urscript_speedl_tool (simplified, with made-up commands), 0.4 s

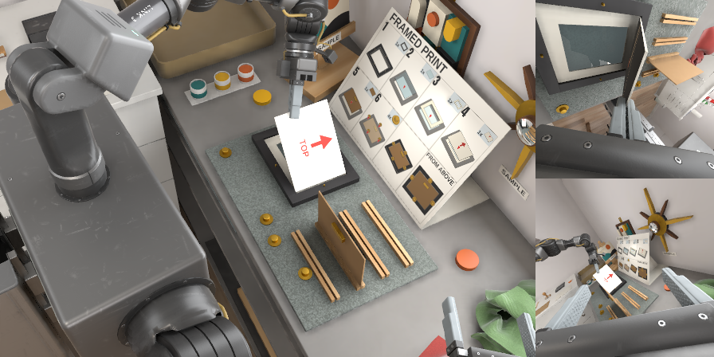R 315 826 378, 4 14 99, 96 27 -8, 110. L 57 1006 944, -9 73 -68, 31 -63 -71, 1. Base. Camera 1165, 0 80 60, 100 0 0

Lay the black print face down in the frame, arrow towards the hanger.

right: speedl(in_tool([0.000, 0.000, 0.000, 0.00, 0.00, 0.00]), a=5)
right: rq_move(0)
left: speedl(in_tool([0.003, 0.001, 0.004, -0.01, 0.00, -0.06]), a=5)
left: rq_move(160)
set_base([0.000, 0.000, 0.000])
